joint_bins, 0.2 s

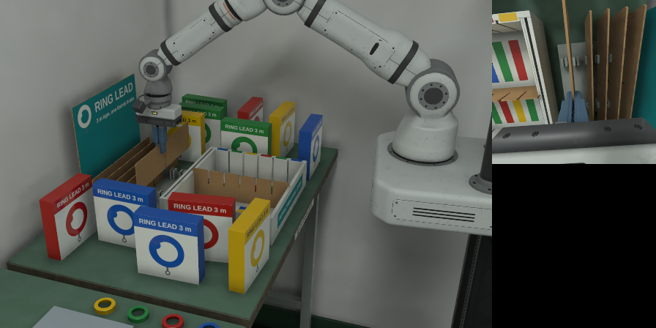R joints -1 54 73 0 53 -82, 723 17 133, 0 0 -100, 99 -12 0, 2. Torso joints 579. Base. Camera 192 1380 772, 19 -88 -43, -98 -22 1

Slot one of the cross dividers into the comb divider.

126 104 166 128 114 130 0 128 128 128 128
